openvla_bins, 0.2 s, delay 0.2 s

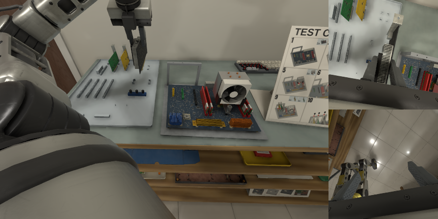R 515 210 -69, 0 71 70, 69 51 -52, 110. L -91 -231 467, 1 39 92, 100 3 -3, 27. Base. Head 46 45. Camera 373, 0 -71 -70

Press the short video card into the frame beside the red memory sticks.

128 128 128 128 128 128 255 164 136 118 128 128 128 0 128 128 128 128 128
